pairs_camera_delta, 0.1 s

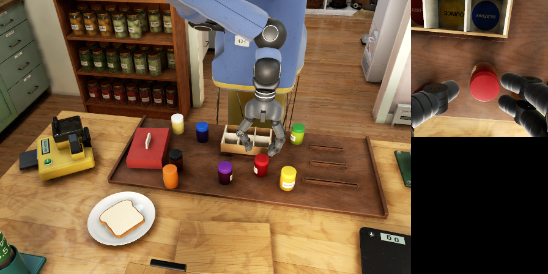R 176 31 1135, 1 83 56, 98 9 -15, 50, tips 0 -37 177, 15 35 178, -15 35 178. Base. Camera 1714, -3 -78 -62

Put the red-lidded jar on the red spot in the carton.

position x=+4 y=+14 z=-5 rotation rx=-1.3 ry=+0.4 rz=-0.1 thumb thumb_x=+0 thumb_y=+0 thumb_z=+0 index index_x=+0 index_y=+0 index_z=+0 middle middle_x=+0 middle_y=+0 middle_z=+0 | base forward=+0 left=+0 turn_left=+0.0
